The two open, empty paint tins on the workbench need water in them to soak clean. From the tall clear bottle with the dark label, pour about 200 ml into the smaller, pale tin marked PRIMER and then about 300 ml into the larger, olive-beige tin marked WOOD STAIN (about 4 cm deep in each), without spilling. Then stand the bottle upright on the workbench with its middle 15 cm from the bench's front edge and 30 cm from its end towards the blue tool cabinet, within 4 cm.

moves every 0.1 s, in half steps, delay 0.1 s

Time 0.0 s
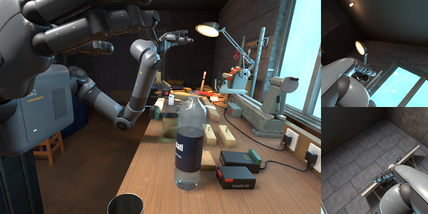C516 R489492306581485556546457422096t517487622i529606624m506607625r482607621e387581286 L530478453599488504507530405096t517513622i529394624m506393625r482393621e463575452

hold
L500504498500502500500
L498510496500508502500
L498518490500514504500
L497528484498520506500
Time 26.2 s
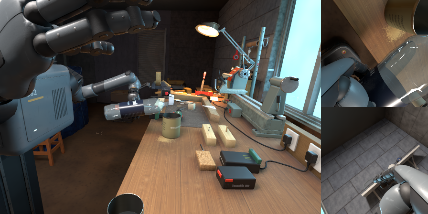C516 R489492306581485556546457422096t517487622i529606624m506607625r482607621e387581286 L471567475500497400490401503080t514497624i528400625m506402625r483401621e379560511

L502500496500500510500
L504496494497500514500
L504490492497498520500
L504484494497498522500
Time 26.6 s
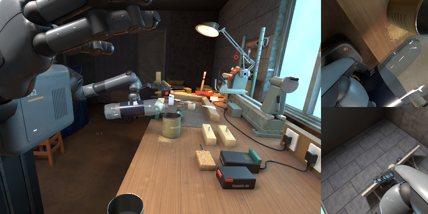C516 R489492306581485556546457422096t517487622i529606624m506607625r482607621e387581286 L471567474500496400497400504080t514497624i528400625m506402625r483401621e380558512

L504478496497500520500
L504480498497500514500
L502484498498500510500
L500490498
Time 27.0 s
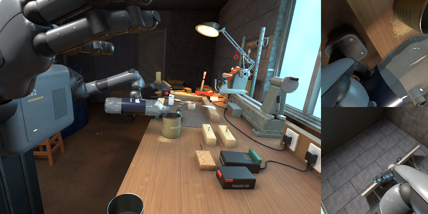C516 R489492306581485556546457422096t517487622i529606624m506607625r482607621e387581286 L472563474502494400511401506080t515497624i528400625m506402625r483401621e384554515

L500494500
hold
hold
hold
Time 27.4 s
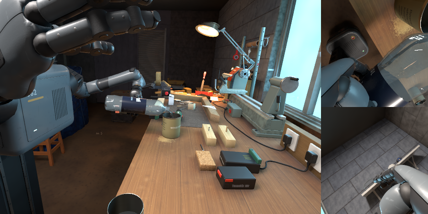C516 R489492306581485556546457422096t517487622i529606624m506607625r482607621e387581286 L473562474502494400513401506080t517497625i528400625m506402625r483402621e385554515

hold
hold
hold
hold
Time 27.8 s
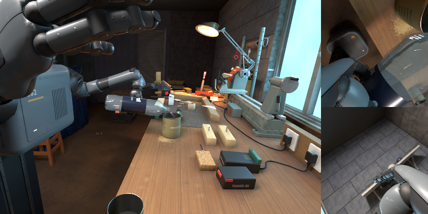C516 R489492306581485556546457422096t517487622i529606624m506607625r482607621e387581286 L473562474502494400514401507080t517497625i528400625m506402625r483402621e385553516

hold
L498498498500500496500
hold
hold
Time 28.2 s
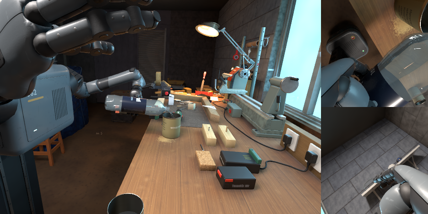C516 R489492306581485556546457422096t517487622i529606624m506607625r482607621e387581286 L473562473502494400513401507080t517497625i528400625m506402625r483402621e384554515

L500498500
hold
hold
hold
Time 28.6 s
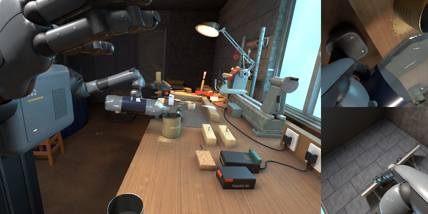C516 R489492306581485556546457422096t517487622i529606624m506607625r482607621e387581286 L473562474502494400512401507080t517497625i528400625m506402625r483402621e384554515

hold
hold
hold
hold
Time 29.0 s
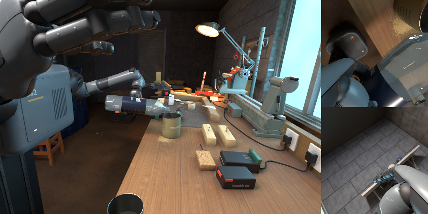C516 R489492306581485556546457422096t517487622i529606624m506607625r482607621e387581286 L473562474502494400512401507080t517497625i528400625m506402625r483402621e384554515

hold
L500494500500500502500
L500492500500500504500
L500490500500500504500
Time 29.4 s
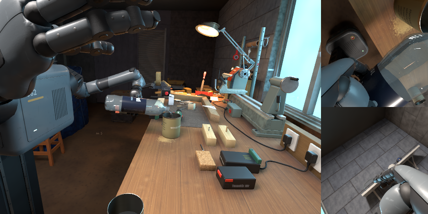C516 R489492306581485556546457422096t517487622i529606624m506607625r482607621e387581286 L473562474502494400513401507080t517497625i528400625m506402625r483402621e385553516

L502490500500500504500
hold
hold
L498498498
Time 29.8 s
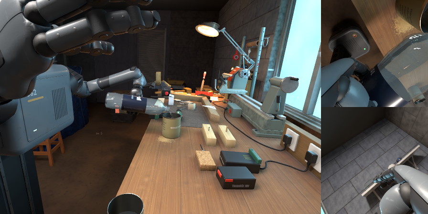C516 R489492306581485556546457422096t517487622i529606624m506607625r482607621e387581286 L473560474502493400517402507080t517497625i528400625m506402625r483402621e386552516

hold
hold
L500498500
hold
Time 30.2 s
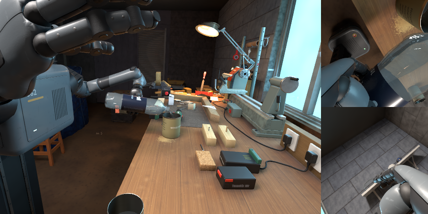C516 R489492306581485556546457422096t517487622i529606624m506607625r482607621e387581286 L473560473502493400517402507080t517497625i528400625m506402625r483402621e386552516

hold
hold
hold
hold
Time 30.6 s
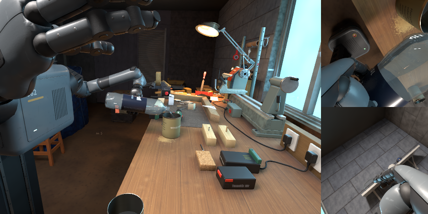C516 R489492306581485556546457422096t517487622i529606624m506607625r482607621e387581286 L473560474502493400517402507080t517497625i528400625m506402625r483402621e386552516

hold
hold
hold
hold
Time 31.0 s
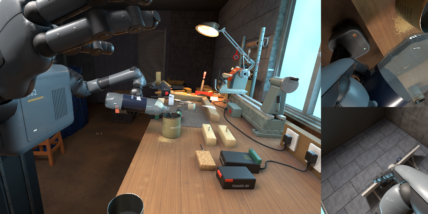C516 R489492306581485556546457422096t517487622i529606624m506607625r482607621e387581286 L473560474502493400517402507080t517497625i528400625m506402625r483402621e386552516

hold
hold
hold
hold
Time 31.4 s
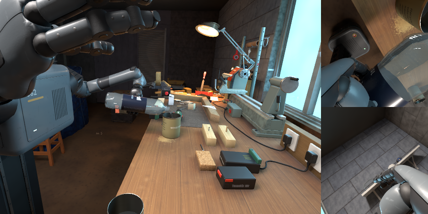C516 R489492306581485556546457422096t517487622i529606624m506607625r482607621e387581286 L473560474502493400517402507080t517497625i528400625m506402625r483402621e386552516

hold
hold
hold
hold
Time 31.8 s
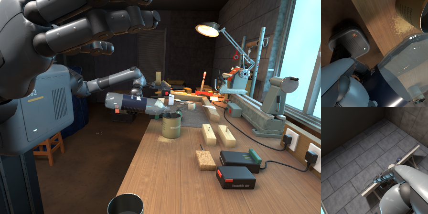C516 R489492306581485556546457422096t517487622i529606624m506607625r482607621e387581286 L473560474502493400517402507080t517497625i528400625m506402625r483402621e386552516

L500498500500500500500
hold
L500496500
L500496500500500500500
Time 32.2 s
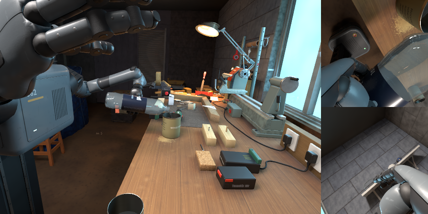C516 R489492306581485556546457422096t517487622i529606624m506607625r482607621e387581286 L473560474502493400517402507080t517497625i528400625m506402625r483402621e386552516

hold
hold
hold
hold
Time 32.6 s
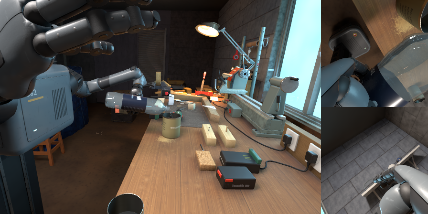C516 R489492306581485556546457422096t517487622i529606624m506607625r482607621e387581286 L473560474502493400518402507080t517497625i528400625m506402625r483402621e386552516

hold
hold
hold
hold
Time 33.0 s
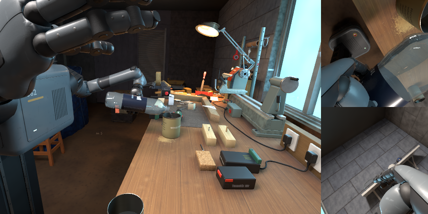C516 R489492306581485556546457422096t517487622i529606624m506607625r482607621e387581286 L473560474502493400518402507080t517497625i528400625m506402625r483402621e386552516

hold
hold
L500496498500500500500
hold
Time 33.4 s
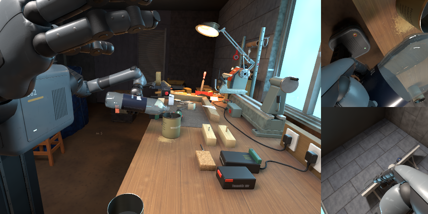C516 R489492306581485556546457422096t517487622i529606624m506607625r482607621e387581286 L473560474502493400518402507080t517497625i528400625m506402625r483402621e386552516

L500496500500500500500
hold
L498498500500500500500
hold
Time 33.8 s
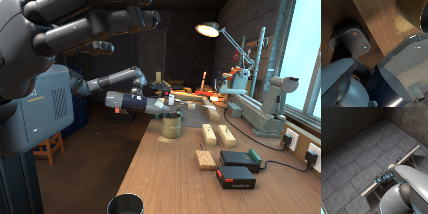C516 R489492306581485556546457422096t517487622i529606624m506607625r482607621e387581286 L473559474502493400519402507080t517497625i528400625m506402625r483402621e386552517

hold
hold
hold
hold
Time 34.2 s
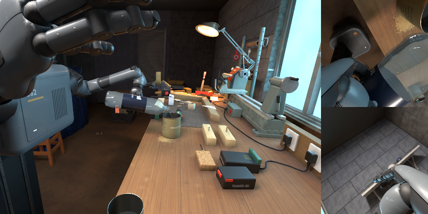C516 R489492306581485556546457422096t517487622i529606624m506607625r482607621e387581286 L473559474502493400519402507080t517497625i528400625m506402625r483402621e386552517

hold
hold
hold
hold
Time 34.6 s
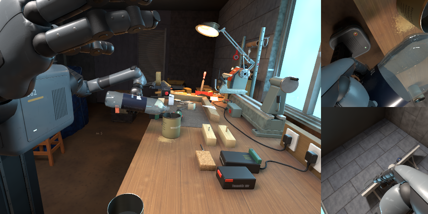C516 R489492306581485556546457422096t517487622i529606624m506607625r482607621e387581286 L473559474502493400519402507080t517497625i528400625m506402625r483402621e386552517

hold
hold
hold
hold
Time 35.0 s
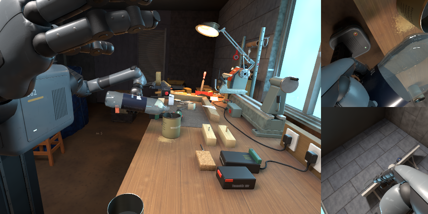C516 R489492306581485556546457422096t517487622i529606624m506607625r482607621e387581286 L473559474502493400519402507080t517497625i528400625m506402625r483402621e386552517

hold
hold
hold
hold
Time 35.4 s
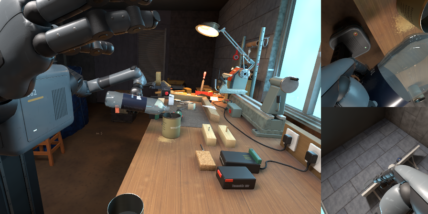C516 R489492306581485556546457422096t517487622i529606624m506607625r482607621e387581286 L473559474502493400519402507080t517497625i528400625m506402625r483402621e386552517

hold
hold
hold
hold
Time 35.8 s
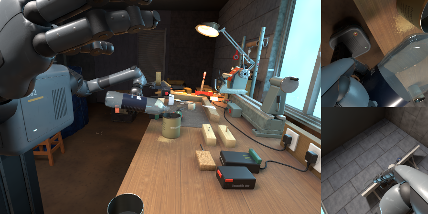C516 R489492306581485556546457422096t517487622i529606624m506607625r482607621e387581286 L473559474502493400519402507080t517497625i528400625m506402625r483402621e386552517

hold
hold
hold
hold
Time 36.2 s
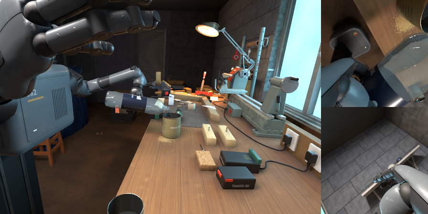C516 R489492306581485556546457422096t517487622i529606624m506607625r482607621e387581286 L473559474502493400519402507080t517497625i528400625m506402625r483402621e386552517

L500500500
L498510500500500492500
L498518500503500486500
L496520498503500486500
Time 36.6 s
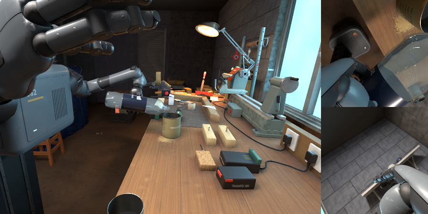C516 R489492306581485556546457422096t517487622i529606624m506607625r482607621e387581286 L473560474502493400517402507080t517497625i528400625m506402625r483402621e386552516

L496520498503500486500
L498516500502498490500
L500510500502498492500
L500506500
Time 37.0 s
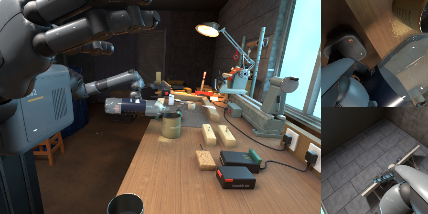C516 R489492306581485556546457422096t517487622i529606624m506607625r482607621e387581286 L472564473502495400508400506080t517497625i528400625m506402625r483402621e383555514

hold
hold
hold
hold
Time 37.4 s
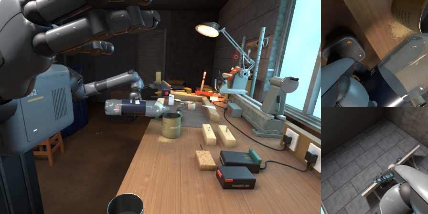C516 R489492306581485556546457422096t517487622i529606624m506607625r482607621e387581286 L472565473502495400506400505080t517497625i528400625m506402625r483402621e382556514

hold
hold
hold
hold
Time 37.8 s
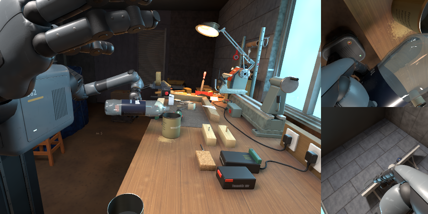C516 R489492306581485556546457422096t517487622i529606624m506607625r482607621e387581286 L472565473502495400506400505080t516497625i528400625m506402625r483402621e382556514

hold
hold
hold
hold
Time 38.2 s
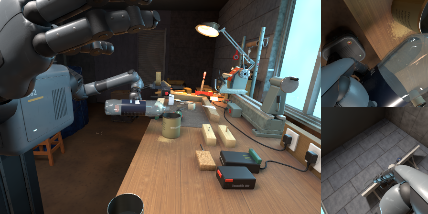C516 R489492306581485556546457422096t517487622i529606624m506607625r482607621e387581286 L472565473502495400506400505080t516497625i528400625m506402625r483402621e382556514

hold
hold
hold
hold
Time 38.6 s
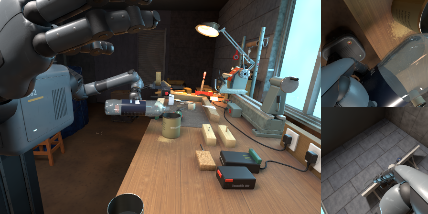C516 R489492306581485556546457422096t517487622i529606624m506607625r482607621e387581286 L472565473502495400506400505080t516497625i528400625m506402625r483402621e382556514

hold
hold
hold
hold
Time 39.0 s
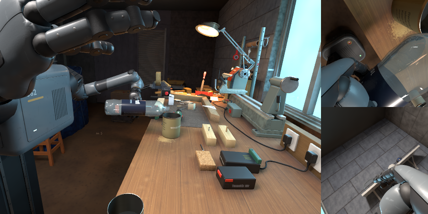C516 R489492306581485556546457422096t517487622i529606624m506607625r482607621e387581286 L472565473502495400506400505080t516497625i528400625m506402625r483402621e382556514

hold
hold
hold
hold
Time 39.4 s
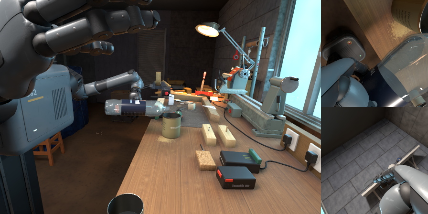C516 R489492306581485556546457422096t517487622i529606624m506607625r482607621e387581286 L472565473502495400506400505080t516497625i528400625m506402625r483402621e382556514

hold
hold
hold
hold
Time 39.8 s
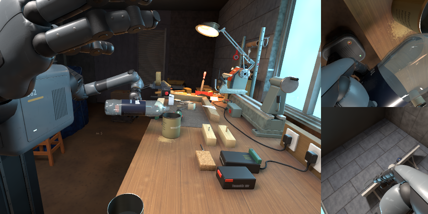C516 R489492306581485556546457422096t517487622i529606624m506607625r482607621e387581286 L472565473502495400506400505080t516497625i528400625m506402625r483402621e382556514

hold
hold
hold
hold
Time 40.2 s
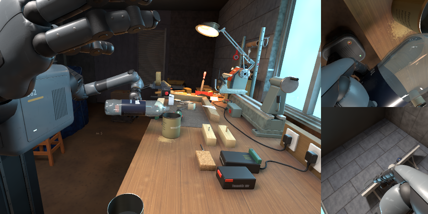C516 R489492306581485556546457422096t517487622i529606624m506607625r482607621e387581286 L472565473502495400506400505080t516497625i528400625m506402625r483402621e382556514

hold
hold
hold
hold
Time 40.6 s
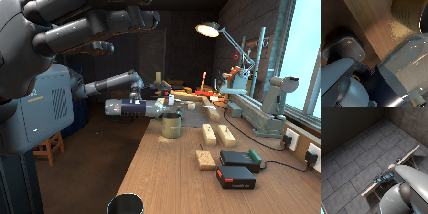C516 R489492306581485556546457422096t517487622i529606624m506607625r482607621e387581286 L472565473502495400506400505080t516497625i528400625m506402625r483402621e382556514

hold
hold
hold
L500494500500502496500
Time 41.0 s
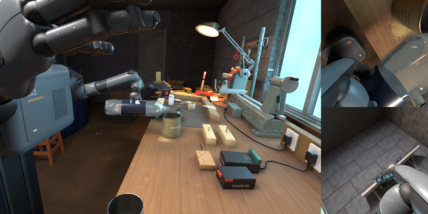C516 R489492306581485556546457422096t517487622i529606624m506607625r482607621e387581286 L472565473502495400506400505080t516497625i528400625m506402625r483402621e382556514

L500490498500504492500
L504486492501508486500
L509480486503510480500
L513476473503512474500
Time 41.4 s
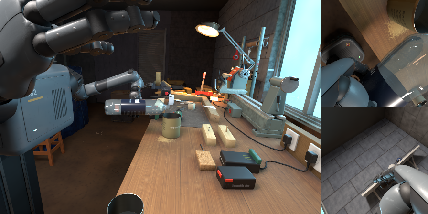C516 R489492306581485556546457422096t517487622i529606624m506607625r482607621e387581286 L473564473498495400500400505080t516497625i528400625m506402625r483402621e383557514

L520474461503512470500
L526474449501514468500
L531476437499514468500
L537480430499514468500
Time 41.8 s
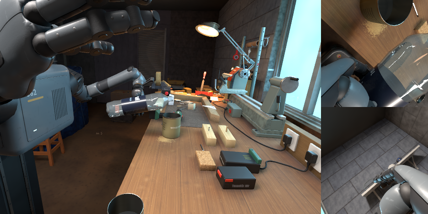C516 R489492306581485556546457422096t517487622i529606624m506607625r482607621e387581286 L476559466489498401482402504080t516497624i528400625m506402625r483402621e388559514

L540482424499514468500
L540484420499512468500
L542486416497512468500
L542488414496512468500
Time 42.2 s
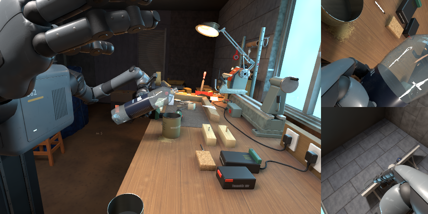C516 R489492306581485556546457422096t517487622i529606624m506607625r482607621e387581286 L483555451477501403459409508080t515497624i528400625m506402625r483402621e399561514

L542490414496512468500
L542494416495512470500
L542496416493512470500
L540496418493512470500
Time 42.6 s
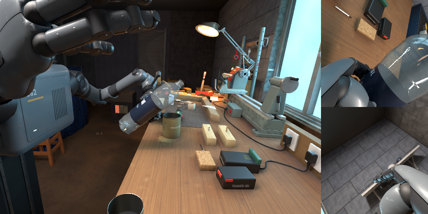C516 R489492306581485556546457422096t517487622i529606624m506607625r482607621e387581286 L492553430467506406437425518079t515497624i528400625m506402625r483402621e413563513

L538498422493512470500
L538500426491512470500
L535502430491514470500
L531504435489514469500
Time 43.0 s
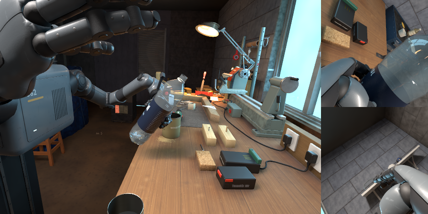C516 R489492306581485556546457422096t517487622i529606624m506607625r482607621e387581286 L500552412458509410423443530080t515497624i528401625m506402625r483402621e427568507

L529506441489512469500
L526506447487512471500
L522508455487514471500
L520510461485514471500
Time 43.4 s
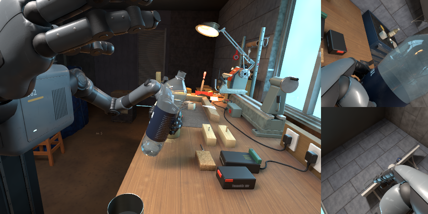C516 R489492306581485556546457422096t517487622i529606624m506607625r482607621e387581286 L506554399450512414417465543080t515497624i528401625m506402625r483402621e437574497

L516512467485512473500
L513516473487512475500
L511520476489510477500
L507528482491508486500
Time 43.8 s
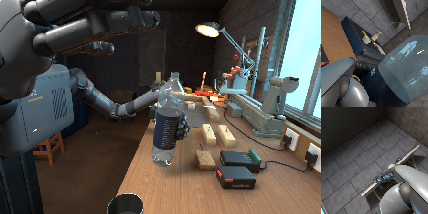C516 R489492306581485556546457422096t517487622i529606624m506607625r482607621e387581286 L509556393445513418417486554080t515498624i528401625m506402625r483402621e442579487

L505534488494504492500
L502532494
L500524498
L500512500
